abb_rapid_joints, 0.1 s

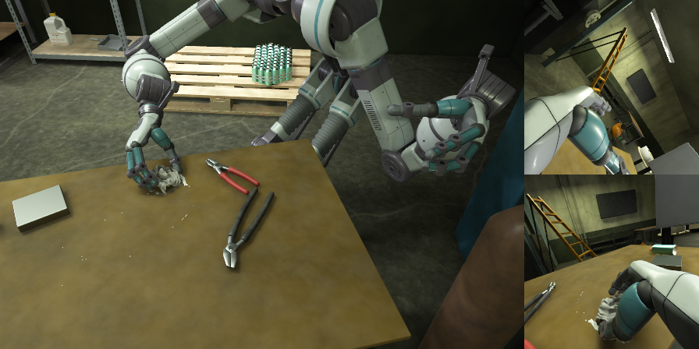R joints 90 33 -68 115 36 -45 82, 692 162 25, -5 71 -70, 96 22 15, 61, tips 23 18 154, 30 98 155, 6 100 155. L joints 23 24 81 133 79 -69 71, 401 639 282, 88 -47 -1, -47 -88 3, 119, tips 21 13 152, 30 -130 154, 6 -130 154. Torso joints 281. Camera 951 914 675, -46 -60 -66, -78 62 -2
T_ROB_R: MoveAbsJ [89.7,32.9,-68.2,115.4,35.8,-45.0,81.8], vmax, fine, tool0;
T_ROB_R: g_MoveTo 60.7;
T_ROB_R: Set_thumb [23.2,17.8,153.7];
T_ROB_R: Set_index [30.1,98.1,154.6];
T_ROB_R: Set_middle [5.5,99.7,155.0];
T_ROB_L: MoveAbsJ [23.2,24.4,80.9,133.0,79.4,-69.3,71.1], vmax, fine, tool0;
T_ROB_L: g_MoveTo 119.0;
T_ROB_L: Set_thumb [21.3,13.5,151.9];
T_ROB_L: Set_index [29.9,-129.6,153.6];
T_ROB_L: Set_middle [5.8,-130.1,154.5];
Set_torso [280.7];

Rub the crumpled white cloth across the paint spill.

T_ROB_R: MoveAbsJ [89.6,33.3,-68.2,115.8,36.2,-44.9,81.7], vmax, fine, tool0;
T_ROB_R: g_MoveTo 45.6;
T_ROB_R: Set_thumb [21.4,20.6,153.4];
T_ROB_R: Set_index [30.0,96.9,154.5];
T_ROB_R: Set_middle [5.5,96.8,154.7];
T_ROB_L: MoveAbsJ [23.2,24.5,80.8,133.1,79.3,-69.3,71.2], vmax, fine, tool0;
